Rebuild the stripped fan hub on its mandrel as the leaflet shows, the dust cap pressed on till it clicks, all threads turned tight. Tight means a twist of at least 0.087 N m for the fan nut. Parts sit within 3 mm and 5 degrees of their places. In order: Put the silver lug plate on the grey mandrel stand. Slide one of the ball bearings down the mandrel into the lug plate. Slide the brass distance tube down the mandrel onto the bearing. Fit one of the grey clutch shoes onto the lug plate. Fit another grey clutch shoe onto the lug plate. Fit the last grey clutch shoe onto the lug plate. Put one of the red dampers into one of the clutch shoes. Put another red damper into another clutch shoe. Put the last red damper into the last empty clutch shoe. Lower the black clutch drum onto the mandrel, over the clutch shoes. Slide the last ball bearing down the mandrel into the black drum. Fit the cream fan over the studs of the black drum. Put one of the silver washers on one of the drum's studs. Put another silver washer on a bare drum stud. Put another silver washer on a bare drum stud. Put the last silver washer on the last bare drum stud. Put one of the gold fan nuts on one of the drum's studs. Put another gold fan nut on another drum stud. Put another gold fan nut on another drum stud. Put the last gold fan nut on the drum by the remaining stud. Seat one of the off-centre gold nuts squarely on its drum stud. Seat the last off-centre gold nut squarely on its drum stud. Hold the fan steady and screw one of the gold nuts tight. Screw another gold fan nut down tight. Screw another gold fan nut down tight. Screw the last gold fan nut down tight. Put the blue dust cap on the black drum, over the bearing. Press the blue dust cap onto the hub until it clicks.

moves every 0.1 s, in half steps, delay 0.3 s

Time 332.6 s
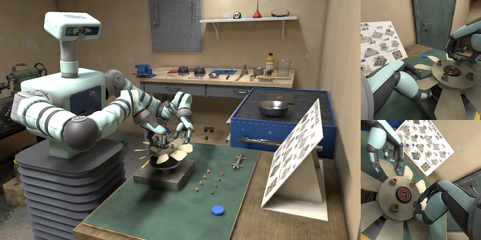C520 R478615494500600500593500463001t514528591i516547592m506536554e431575432 L496620517454576455430500572020t513483604i513439605m505463557e474617616

R498498499501392498500t500499500i499505500m500500504 Lt500499500i500503500
R500498500501392498500t500501500m500500505e474534489 Li500502500
R500498500500392500500m500500505 Lm500500501
R502498501502392501500m500500504e516516519 Lt500499500m500500502
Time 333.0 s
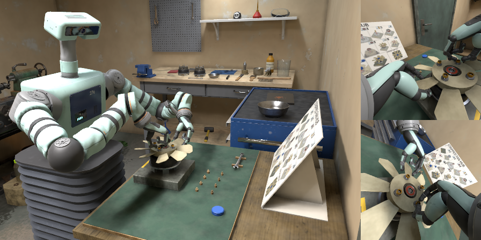C520 R478615495499600499597501525004t514526591i515549592m506536555e421587425 L496620517454576455430500572019t512483604i513439605m505464558e474617616

R501496503502392501500 Li500501500
R498498503502392501500t501500500e549498542 Lt501500500m500500502
R498498503500400500500
R498496503500438500500
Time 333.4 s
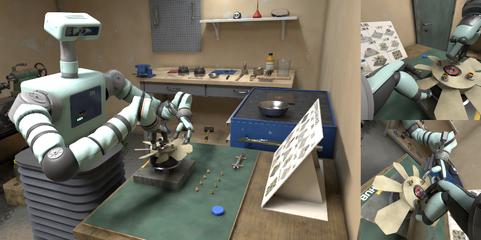C520 R479615494500600499547501588005t514526591i515553592m506536561e419592426 L496620517454576455430500572020t512483605i513439606m505464559e474617616

R497496501499478502500 Lt499500500m500500501
hold
hold
hold
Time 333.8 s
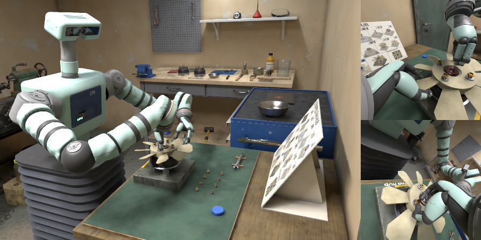C520 R479616495500600501481499598005t515526591i515553592m506536562e428591433 L496620517454576455430500572021t513484605i513438606m505464560e474617616

Lt500499500
Rt500504500i501495500
hold
Rt500504500i501495500
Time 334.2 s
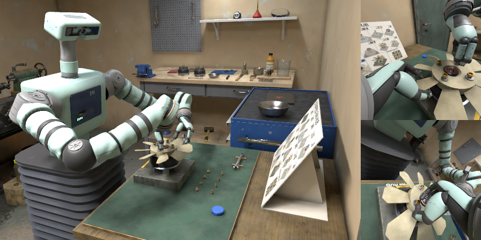C520 R479615495500600500479500598005t515526591i515553592m506536562e429590433 L496620517454576455430500572021t512484605i513438606m505464561e474617616

Rt500503500i500500499
Ri500500499
Rt500499499i500498499
Rt500501498i501495498m500500499
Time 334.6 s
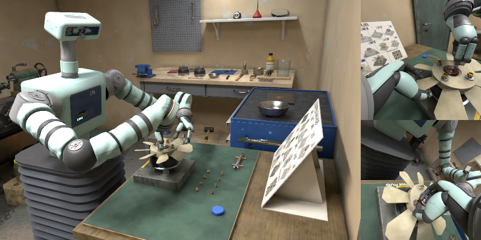C520 R479615495500600500479500598000t515530591i516549592m506536562e429590433 L496620517454576455430500572021t512484605i513438606m505464561e474617616

Rm500500498
R497498501501504498500t500502499m500500497
R498498499501508498500i500495498
R497498498500530500500t500504498m500500497
R497498498500566500500t501505498i501494498
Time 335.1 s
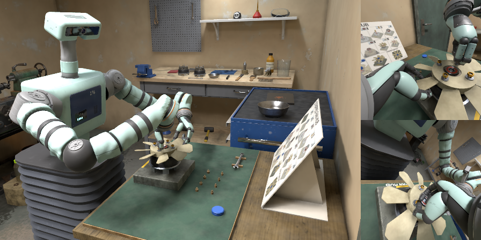C520 R479615495500600500480500598000t515530590i516548591m506536561e429590433 L496620517454576455430500572021t512484605i513438606m505464561e474617616

R498498496500588500500i501494497m500500497
R498498496500592500500e461508469
R497498498501592498500m500500497
R496498500501594498500
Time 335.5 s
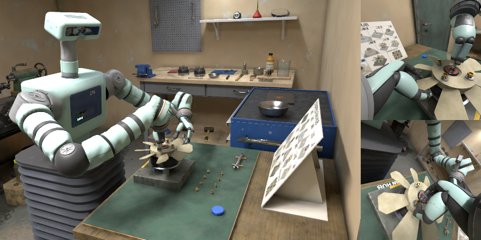C520 R479615495500600499515501599000t514530590i516548592m506536558e425591430 L496620517454576455430500572021t512484605i513438606m505464561e474617616

R496498500501594498500t501506497m500500498e492484490
R494498501503594499500
R496498502503594499500
R496498502501594498500m500501499
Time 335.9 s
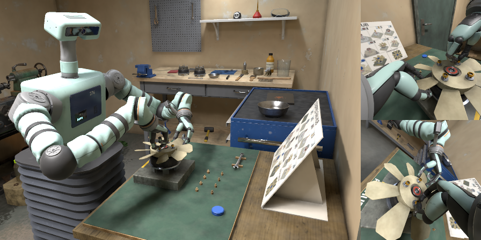C520 R479615494499600499576501565000t514530590i515548591m506536554e418590424 L496620517454576455430500572021t512484605i513438606m505464561e474617616

R498498503500594500500
R498498503500594500500
R498496503499574497500
R500496504498534499500
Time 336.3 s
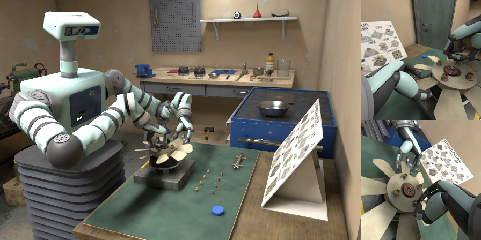C520 R478616494499600500600501499000t514530590i515547591m506537553e423583426 L496620517454576455430500572021t512484605i513438606m505464561e474617616

hold
R499496502498502499500
hold
R498496503500500500500
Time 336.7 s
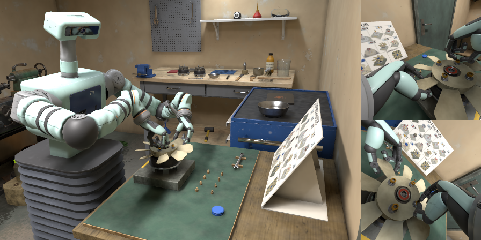C520 R478616494500600500591500458000t514529590i515547591m506537553e432573433 L496620517454576455430500572021t512484605i513438606m505464561e474617616

R498496503500492500500t501503499i500497499e496518495
R499496502500476500500t501500500i500499500
R498498503499450502500t500499500i500501500
R498498503499420502500t500498500i500502500
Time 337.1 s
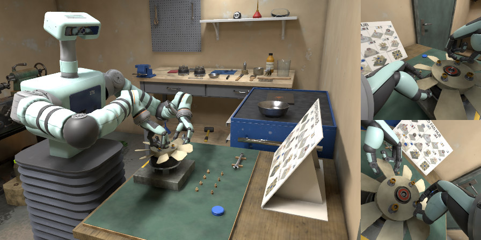C520 R478615494500600500591500458000t514529590i515547592m506537553e432572433 L496620517454576455430500572021t512484605i513438606m505464561e474617616

R497500501500400500500t500497500i500503500
R498498496500394500500t500498500i500503500m500500501
R499498497500394500500m500499504e461540483
R500498500503394499500i499502500m500500505
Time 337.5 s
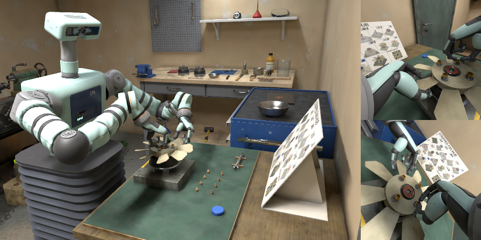C520 R478615495499600499600501504002t514528590i515549592m506537553e426582428 L496620517454576455430500572021t512484605i513438606m505464561e474617616

R501498503503394499500m500500505
R501498503500394500500t501500500m500500505e526516523
R499498502500394500500
R498498503502394501500m499500503
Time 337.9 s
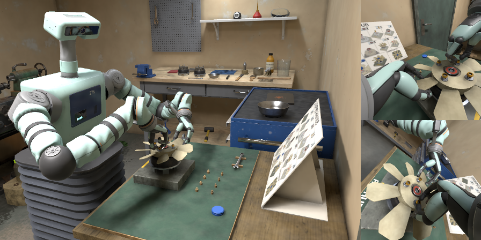C520 R479616494499600499565501576005t514527590i515552592m506537557e418590424 L496620517454576455430500572021t512484605i513438606m505464561e474617616

R498496503500418500500
R496496502500462500500
R494498501497490501500
hold
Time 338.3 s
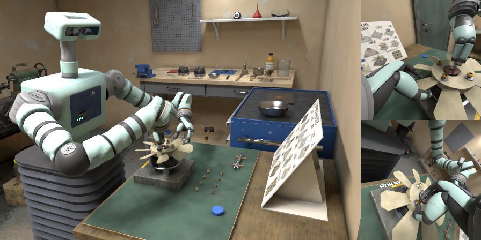C520 R479616495500600501493499600005t515527590i515552592m505536561e425591430 L496620517454576455430500572021t512484605i513438606m505464561e474617616

R498498499500500500500
hold
hold
Rt500505500i501495500
